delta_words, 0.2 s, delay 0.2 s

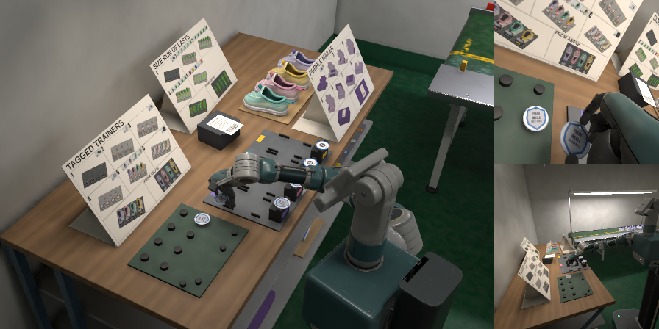R -71 1200 1246, 0 100 1, -59 -1 80, 27, tips 16 18 106, 16 76 107, 6 43 72, -10 40 64, -22 39 58. Base. Camera 2115, 0 65 76, 100 0 0

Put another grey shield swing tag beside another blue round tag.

R right 83 away 60 ccw 8 close 1t500501500i500500500m500500500r500500500l500500500 B500500500
